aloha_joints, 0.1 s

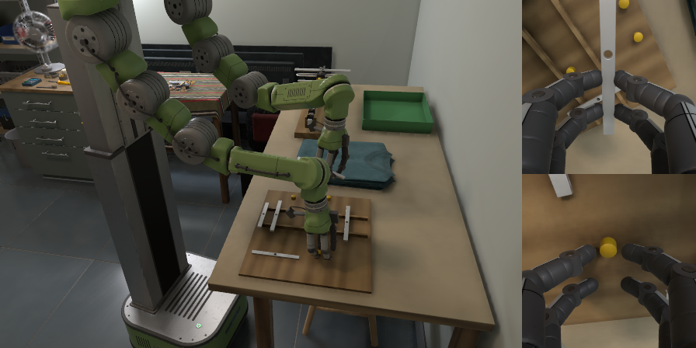R joints -7 30 5 51 152 89 70, 638 -133 31, 18 0 -98, -2 100 0, 22, tips 18 -19 146, 18 19 147, -18 19 147, -18 -19 146. L joints -14 30 15 62 128 138 29, 596 68 163, -2 0 -100, 39 92 -1, 6, tips 18 10 146, 18 -12 146, -18 -11 146, -18 11 146. Torso joints 814. Base. Camera 834 -949 827, -35 76 -54, 92 39 -4
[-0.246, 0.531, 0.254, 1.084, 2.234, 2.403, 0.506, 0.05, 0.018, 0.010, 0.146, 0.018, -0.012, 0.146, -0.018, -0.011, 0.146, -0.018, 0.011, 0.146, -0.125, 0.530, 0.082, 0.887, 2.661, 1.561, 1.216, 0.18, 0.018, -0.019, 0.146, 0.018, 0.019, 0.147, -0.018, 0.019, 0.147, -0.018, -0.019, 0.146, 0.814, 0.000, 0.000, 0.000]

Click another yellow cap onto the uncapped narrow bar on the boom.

[-0.245, 0.528, 0.256, 1.086, 2.232, 2.406, 0.503, 0.00, 0.018, -0.003, 0.140, 0.018, 0.008, 0.137, -0.018, 0.007, 0.137, -0.018, -0.008, 0.137, -0.125, 0.530, 0.075, 0.882, 2.668, 1.544, 1.224, 0.18, 0.018, -0.019, 0.146, 0.018, 0.019, 0.147, -0.018, 0.020, 0.147, -0.018, -0.019, 0.146, 0.814, 0.000, 0.000, 0.000]
